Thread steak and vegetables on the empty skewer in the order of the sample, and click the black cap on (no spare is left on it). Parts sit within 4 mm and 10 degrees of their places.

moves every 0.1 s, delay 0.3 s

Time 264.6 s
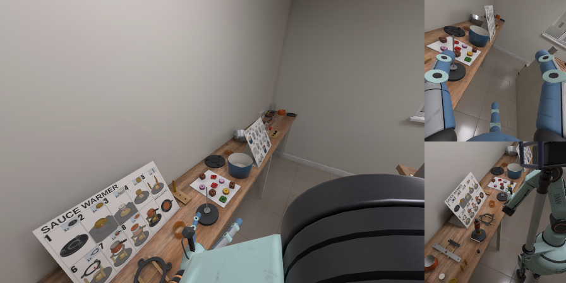C528 R505613312550525583584511447142t500418647i571541647m429541647e520524252

hold
B500500503
B501499509
B501497518
B502496527
B503495536
B504494544
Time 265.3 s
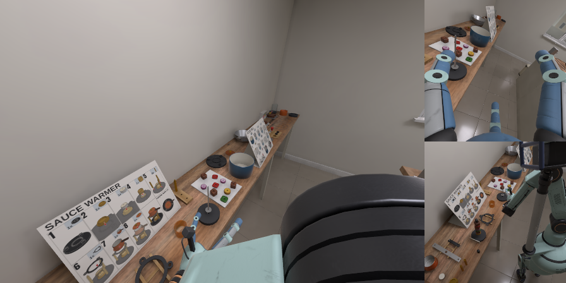C528 R505613312550525583584511447142t500418647i571541647m429541647e520524252

B504493552
B504492559
B505492565
B506491569
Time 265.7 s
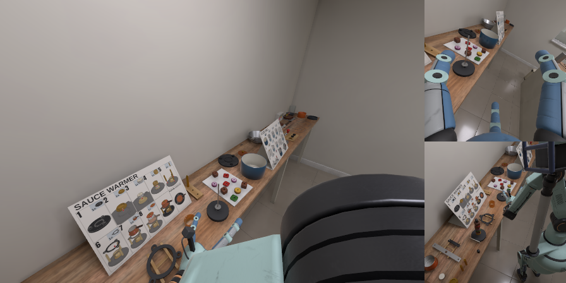C528 R505613312550525583584511446142t500418647i571541647m429541647e520524252

B506490573
B506490577
B507490579
B507489580
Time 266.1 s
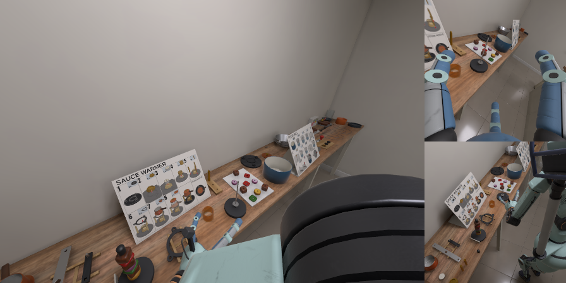C528 R505613312550525583584511446142t500418647i571541647m429541647e520524252

B506489580
B506490579
B506490577
B506490574
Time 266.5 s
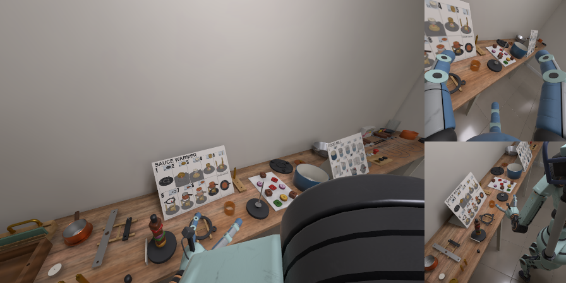C528 R505613312550525583584511446142t500418647i571541647m429541647e520524252

B506491569
B506491564
B505492558
B504493552
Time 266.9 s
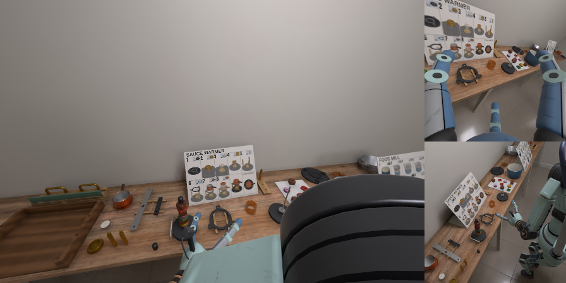C528 R505613312550525583584511446142t500418647i571541647m429541647e520524252

B503494545
B502495536
B502497527
B502498518
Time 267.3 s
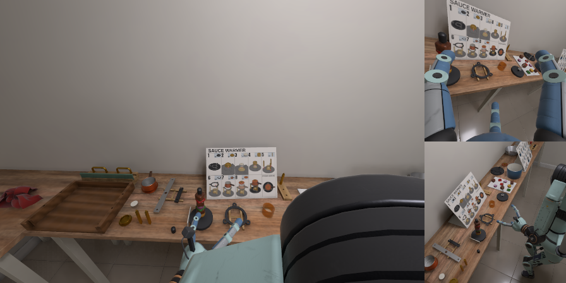C528 R505613312550525583584511446142t500418647i571541647m429541647e520524252

B501499509
hold
hold
R502501501500502502500t500507500i494497500m506497500
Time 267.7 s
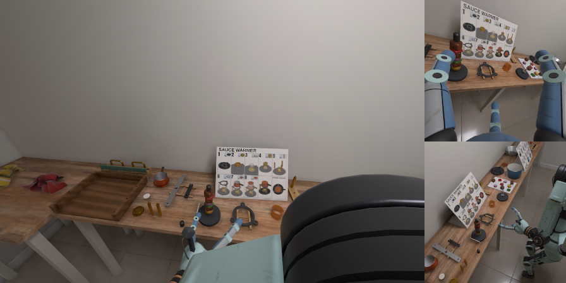C528 R505613312550525583584511447142t500418647i571541647m429541647e520524252

R505501502501504504500t500512500i490494500m510494500
R508502503501506506500t500511500i490494500m510494500
R511503504502508508500t500509499i491495499m509495499
R514503505502510511500t500506500i491495500m509495500
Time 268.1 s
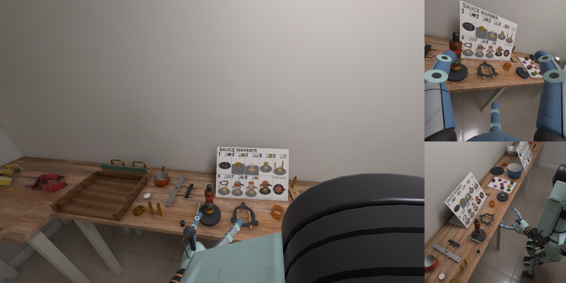C528 R506614312551526582582513445139t500422647i567539647m433539647e520524252

R515503505503511512500t500505500i490495500m510495500
R515503505504512512500t500505500i490494500m510494500
R515503505504513513500t500507500i490494500m510494500
R515503505504513512500t500508500i490494500m510494500
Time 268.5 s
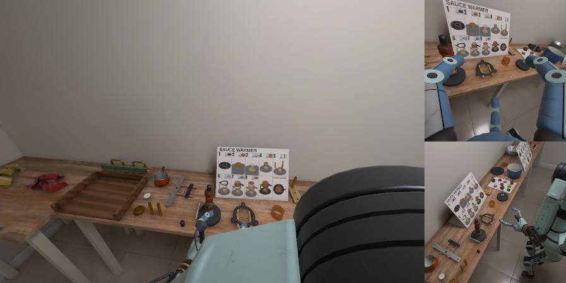C528 R511615314557531576572526435112t500434647i555532647m445532647e522524253

R516503504504513512500t500508500i490494500m510494500
R515504504505513512500t500508500i490494500m510494500
R514503503505513512500t500508500i491494500m509494500
R514503503505513511500t500509500i495497500m505497500
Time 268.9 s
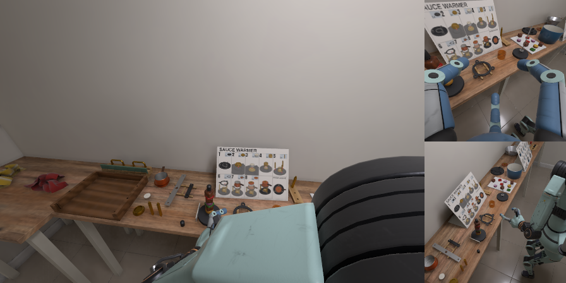C528 R518617316565538566552542425088t500443647i543525647m457525647e525523255

R515503503506514511500t500511500i496498500m504498500
R514502503506514511500t500512500
R513502503506513510500t500506499i489494497m511494497
R513502503506513510500t500504500i499500500m501500500
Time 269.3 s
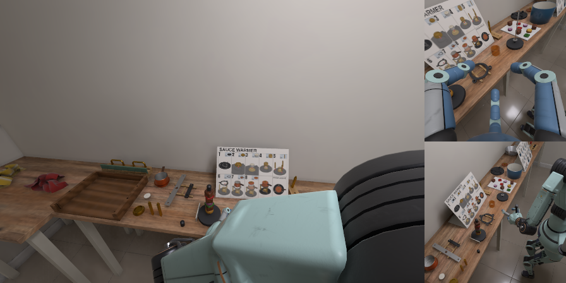C528 R524618317570545556527555421067t500453647i534519647m466519647e529523256

R513503503507514510500
R513503502507514510500
R513502502507514509500
R512502503507514509500i501500500m499500500
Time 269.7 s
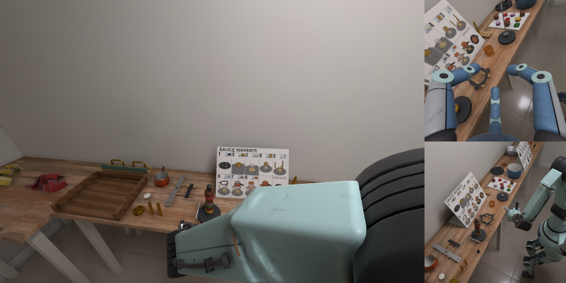C528 R531620318573552545501565424053t500462646i528517646m472517646e532522256

R512502503508514509500
R512502502508514509500
R512502502508514509500
R512502503507514508500
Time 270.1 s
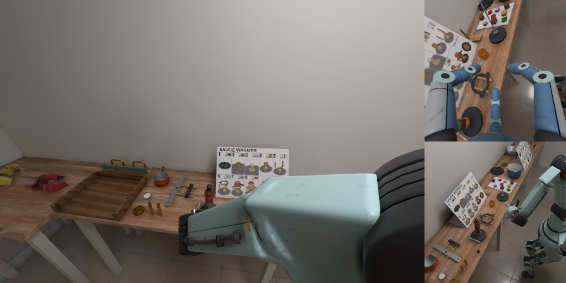C528 R536621319574558535476571434057t500463647i531518647m469518647e535522257

R512501503508514508500
R511501503508514508500
R511501503508515507500
R511501503508515507500
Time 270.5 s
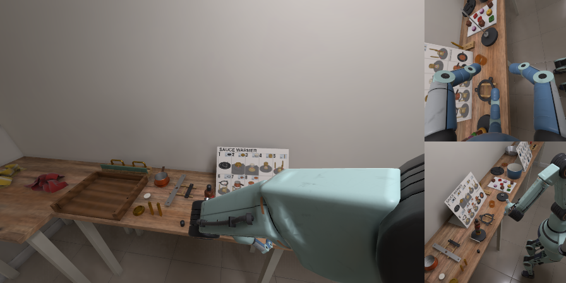C528 R541622320572564527454574451057t500463647i531518647m468518647e538521257

R511501503508514507500
R511501503509514507500
R512501504509515507500
R512501504508515506500
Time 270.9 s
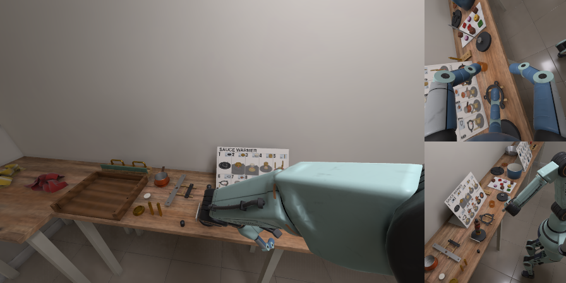C528 R546623321570569519436572473057t500463647i531518647m468518647e540521257

R511501504508514506500
R511501504509514506500
R511501504509515506500
R511500504509515506500
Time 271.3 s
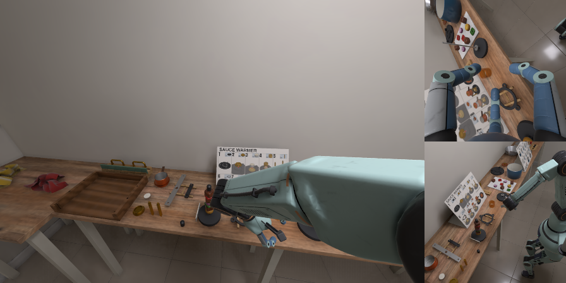C528 R551623323566574513426567497057t500463647i532518647m468518647e543520257

R512500504509515505500
R512500504509515505500
R511500505509515505500
R512500505509515505500
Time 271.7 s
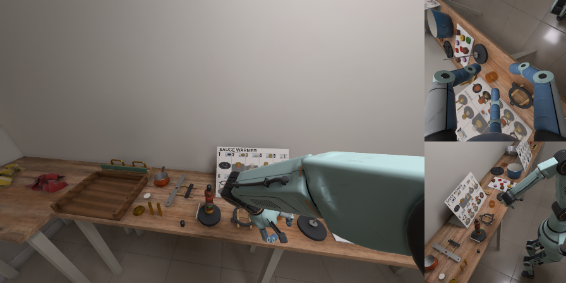C528 R556624324562578508423559524057t500463647i531518647m468518647e545520257

R512500505509515505500
R512499505509515505500
R512499505508514504500
R507500503505508502500
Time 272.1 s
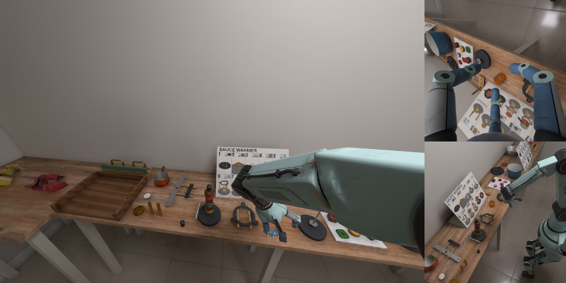C528 R561624326557582505427548549057t500463647i532518647m468518647e547520256

hold
R500500500500500500500
hold
R501500500501501501500
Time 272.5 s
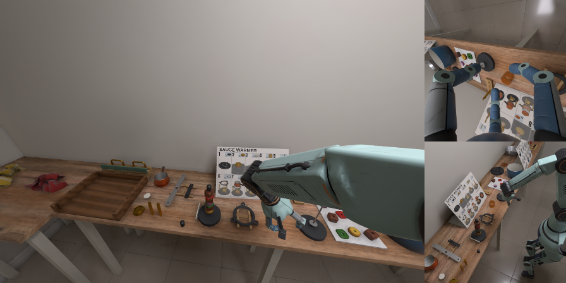C528 R565624328554584504434539564057t500463647i532518647m468518647e548520256

R505500502504507502500
R510499505507512503500
R513499506509515504500
R514499506509516504500
R514499506509515504500
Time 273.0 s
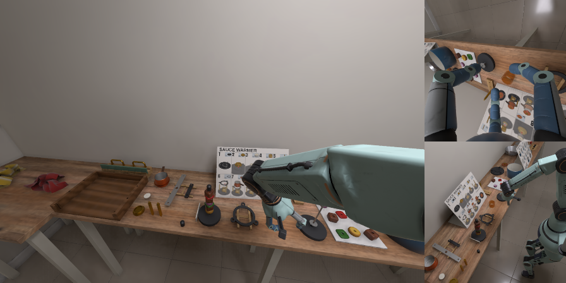C528 R566624328553585504437536568057t500463647i532518647m468518647e549520256

R514498506509515504500
R515498505509515504500
R515498505509516504500
R515498506509516504500
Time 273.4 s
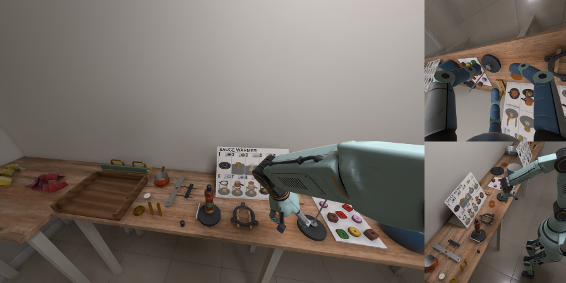C528 R572623331548587504453522585057t500463647i532518647m468518647e550520257

R515498506509515503500
R515497506509515503500
R515497505510515503500
R516497505510515503500
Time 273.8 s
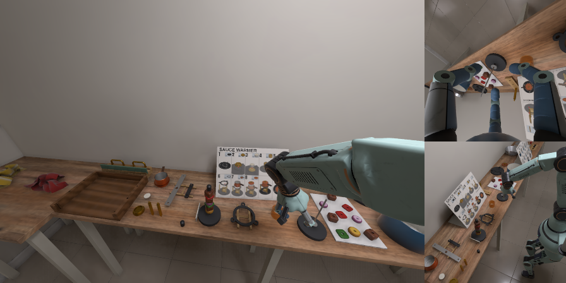C528 R578623334544590505474508596057t500463647i532518647m468518647e552520257

R517497505509515503500
R517496506509516503500
R517496506509515503500
R518496505509515503500
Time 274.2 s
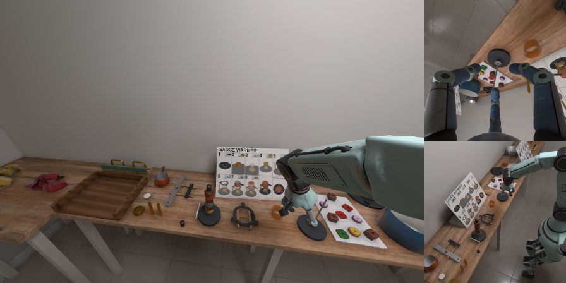C528 R585621336541591508497493600057t500463647i532518647m468518647e553520256

R518496505509515503500
R518496505510515503500
R519495504510515503500
R519495503509516503500
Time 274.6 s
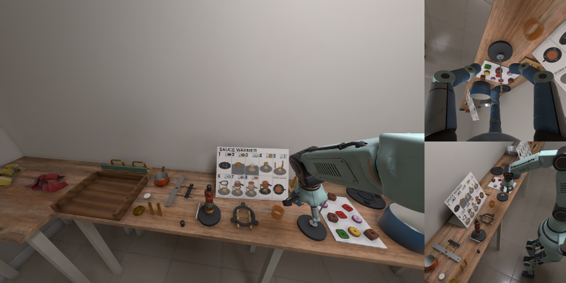C528 R593620339538592511522480596057t500463647i532518647m468518647e555520257

R519495504509516503500
R520494504510515502500
R521494503510515502500
R521494502510515503500
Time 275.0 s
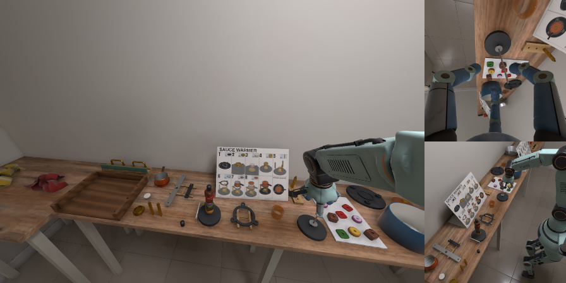C528 R601618341537592515545468584057t500463647i532518647m468518647e556520257

R520493502510515503500
R521493502510515502500
R521493502510515502500
R521493501510515502500
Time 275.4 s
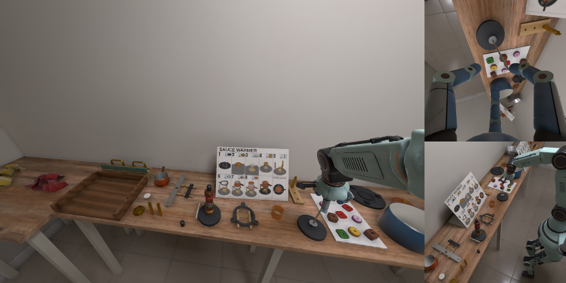C528 R610615342537591520564460565057t500463647i532518647m468518647e558520257

R522492501510515502500
R522492500510515503500
R523491499510515503500
R523491499510514502500
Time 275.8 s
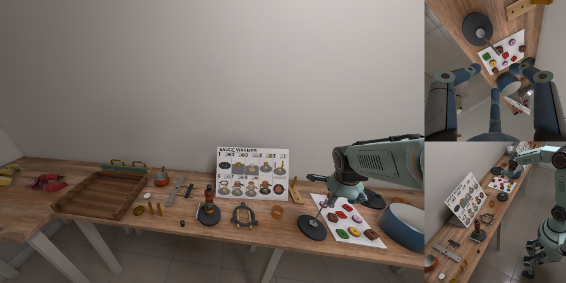C528 R620612343538589525578454542057t500463647i532518647m468518647e560520256

R523491498510515502500
R523491498511515502500
R524490497511515502500
R524490496511514502500
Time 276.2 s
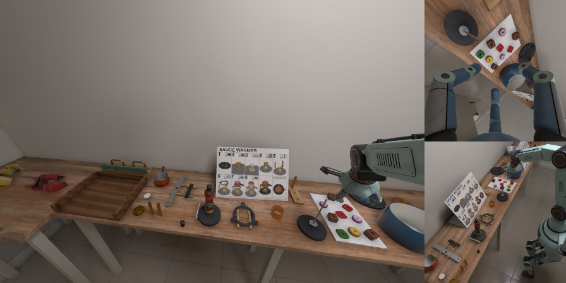C528 R630608343541587529587454516057t500463647i532518647m468518647e562520256

R523490496510514502500
R521490496510513501500
R519491496509512501500
R516492495508510501500
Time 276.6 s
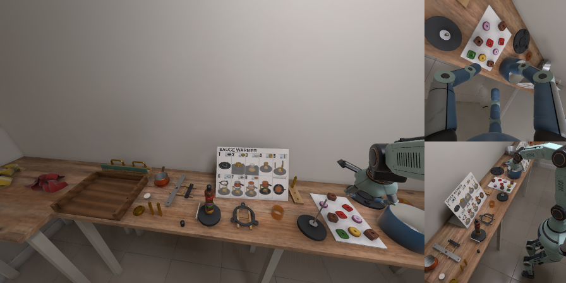C528 R641604342544583534589457488057t500463647i532518647m468518647e563520256

R514494496507508501500
R511495497505506500500
R507496498503504500500
hold
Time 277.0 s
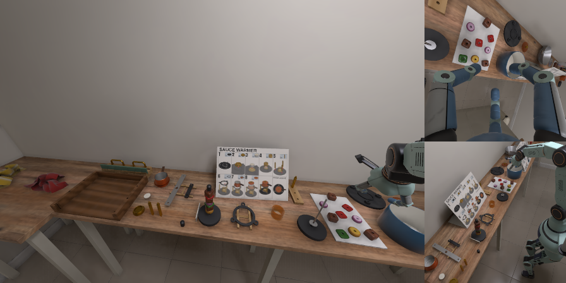C528 R649599340549579536586462466057t500463647i532518647m468518647e565520255

R501500500500501500500
hold
R500500500
hold
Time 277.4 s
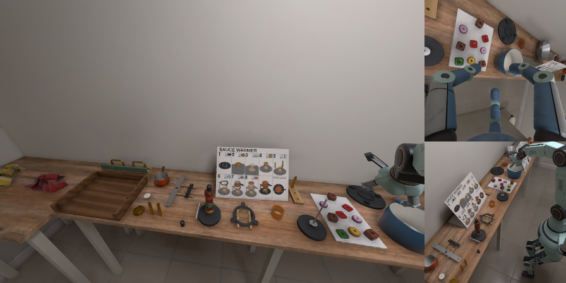C528 R653598339551578537584465459057t500463647i532518647m468518647e565520255

R500503499
R500509499e500509500
R500515500e499517500
R500518499e499523499
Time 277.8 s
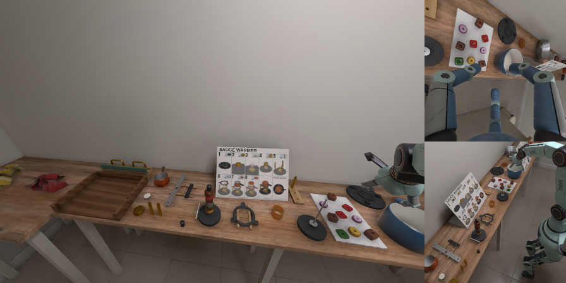C528 R653598339551578537584465459057t500463647i532518647m468518647e565520255

R500519499e499523499
R500525500e500523501
R500524501e500522501
R500520501e500521500
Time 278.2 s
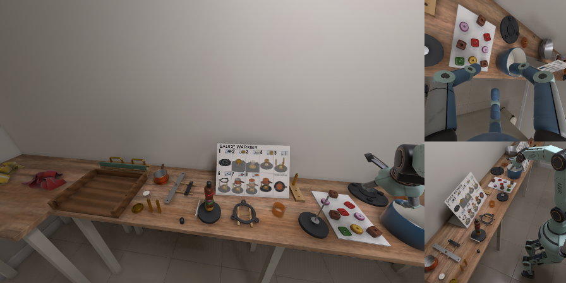C528 R653598339551578537584465459057t500463647i532518647m468518647e565520255

R500521501e500521501
R500519500e500520501
R500519500e499519500
R500519500e499519501
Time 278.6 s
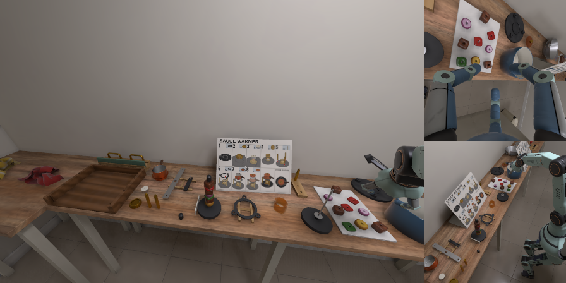C528 R653599338551578537584465459057t500463647i532518647m468518647e565520255

R500520501e500519501
R500520501e499519501
R500521500e499520501
R500521500e499520502
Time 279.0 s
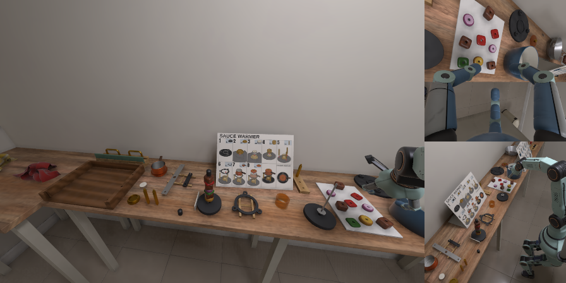C528 R653599338551578537584465459057t500463647i532518647m468518647e565521254

R500520501e498520502
R500519501e498520502
R500520500e498520502
R499520500e497520502
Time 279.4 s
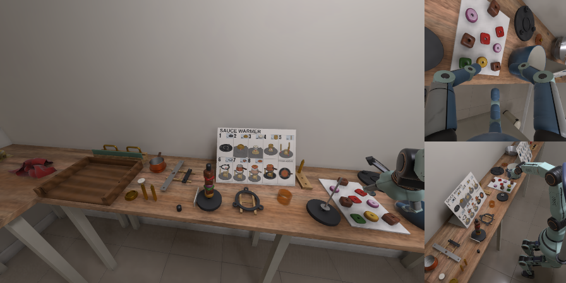C528 R653600337551578537584465459057t500463647i532518647m468518647e564521254

R500519501e497521502
R500519500e497522503
R500519500e496522502
R500517499e495522502
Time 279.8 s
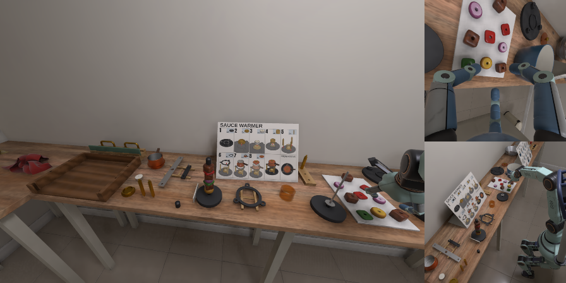C528 R653600334551578537584465459057t500463647i532518647m468518647e563520252

R500513499e495519501
R500507499e497511500
hold
hold
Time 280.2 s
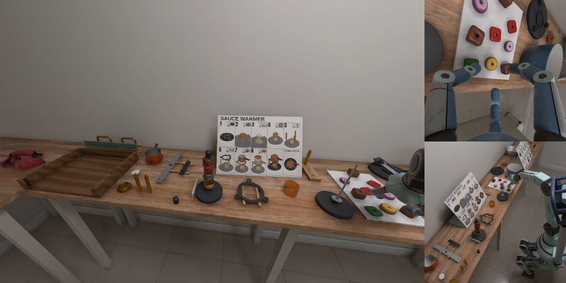C528 R653597331551578537584465459057t500463647i532518647m468518647e561520250

hold
hold
hold
R504504503
R510508506
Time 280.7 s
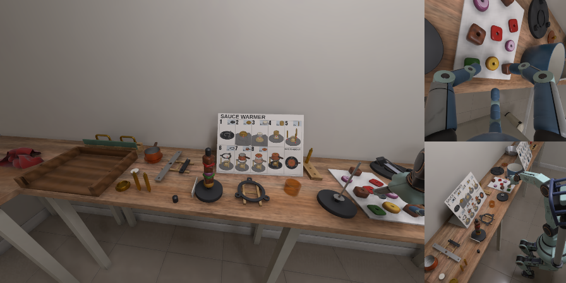C528 R653596330551578537584465459057t500463647i532518647m468518647e561521249

R516513510
R520517512
R521519512
R518519510501500500500
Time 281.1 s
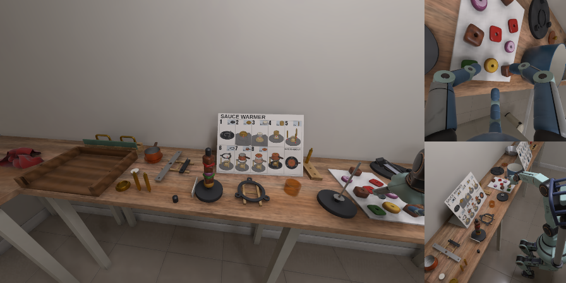C528 R656598332551578537584465459057t500463647i532518647m468518647e563521251

R513518507
R508517505t500501500i499499500m501499500
R503514503t500504499i495497499m505497499
R500510501t500501500i499500500m501500500
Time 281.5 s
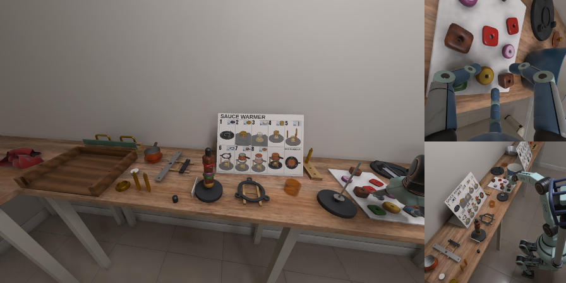C528 R664606336551578537584465458057t500463647i532518647m468518647e571526258

Rt500504499i495497499m505498499
Rt500501500i501500500m499500500
hold
R500501500t500501500i498499500m501499500
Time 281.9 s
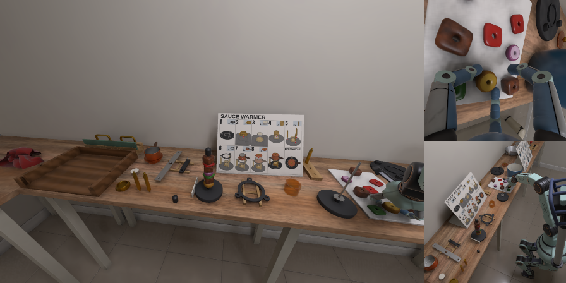C528 R665612338551578537584465458052t500465646i529517646m471517646e574528261

Rt500503499i495498499m505498499
Rt500501500i498500500m502499500
Rt500503500i497498499m504498499
hold
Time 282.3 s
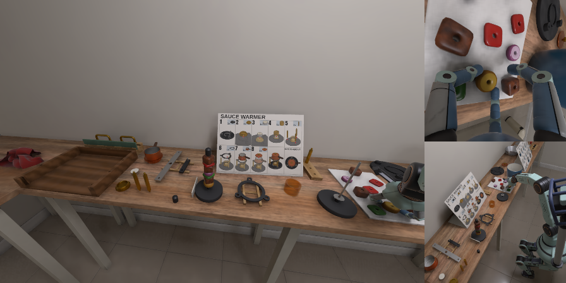C528 R665612338551577537584465458049t500467646i528516646m472516646e574528261

hold
R500501500t500503500i498499500m503498500
hold
R500501500t500503499i498499500m503497499
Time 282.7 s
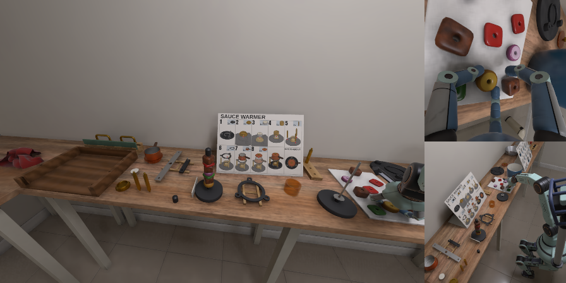C528 R665612338551577537584465458043t500469646i524514645m475515646e574528261

Rt500503499i498499500m504496499
hold
R500501500
hold
hold
